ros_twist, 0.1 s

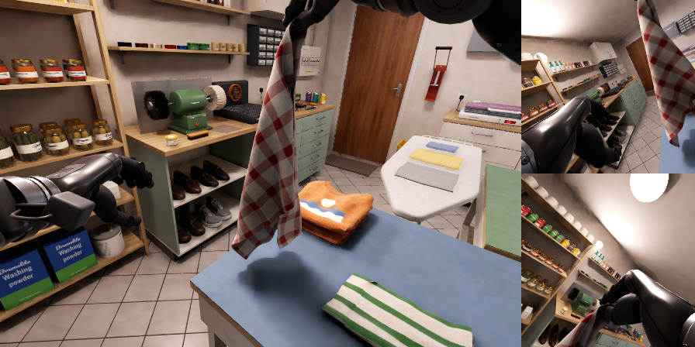R 541 -235 1396, 78 19 -59, 58 13 81, 0, tips 16 38 125, 22 51 126, 3 49 126, -13 47 122, -28 49 109. L 526 27 1125, 44 -44 -79, -76 28 -58, 50, tips 15 -14 124, 21 -79 125, 4 -79 125, -13 -80 121, -28 -81 110. Base. Head -20 20. Camera 134 -33 1347, 84 -32 -43, -34 -94 4

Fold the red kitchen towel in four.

right_twist: {linear: {x: 0.011, y: -0.002, z: -0.001}, angular: {x: -0.03, y: -0.07, z: -0.34}}
right_gripper: {position: 0.000}
right_thumb: {thumb_x: 0.000, thumb_y: 0.000, thumb_z: 0.000}
right_index: {index_x: 0.000, index_y: 0.000, index_z: 0.000}
right_middle: {middle_x: 0.000, middle_y: 0.000, middle_z: 0.000}
right_ring: {ring_x: 0.000, ring_y: 0.000, ring_z: 0.000}
right_little: {little_x: 0.000, little_y: 0.000, little_z: 0.000}
left_twist: {linear: {x: -0.018, y: -0.052, z: -0.002}, angular: {x: -0.35, y: 0.16, z: 0.16}}
left_gripper: {position: 0.050}
left_thumb: {thumb_x: 0.000, thumb_y: 0.000, thumb_z: 0.000}
left_index: {index_x: 0.000, index_y: 0.000, index_z: 0.000}
left_middle: {middle_x: 0.000, middle_y: 0.000, middle_z: 0.000}
left_ring: {ring_x: 0.000, ring_y: 0.000, ring_z: 0.000}
left_little: {little_x: 0.000, little_y: 0.000, little_z: 0.000}
cmd_vel: {linear: {x: 0.000, y: 0.000}, angular: {z: 0.00}}
head: {pan: 0.00, tilt: 0.00}
